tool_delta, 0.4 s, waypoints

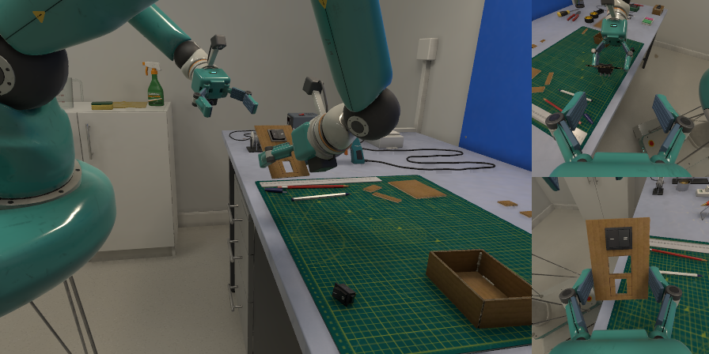R 39 180 672, -43 49 76, 88 6 46, 80. L -65 106 772, 51 44 -74, -82 0 -57, 96. Camera 299, 1 30 95, 100 -2 0

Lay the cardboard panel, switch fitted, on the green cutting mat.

R440567452474468525496 L500500484500500500500
